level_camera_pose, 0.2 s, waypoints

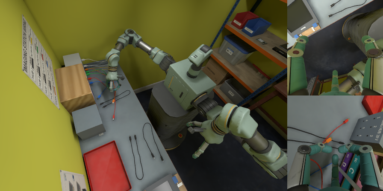R -162 805 577, -1 83 -56, -87 -29 -40, 18, tips 0 -17 132, 15 9 132, -15 9 133. L 315 588 173, 0 100 0, -50 0 87, 142, tips 0 82 147, 71 -41 147, -71 -41 147. Base. Camera 1714, 7 82 56, 100 -9 0
R460701394499583444413471460018t500500500i500500500m500500500 L579647293500600500450500587142t500500500i500500500m500500500 B500500500

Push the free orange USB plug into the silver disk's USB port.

R461710393503583445415473454019
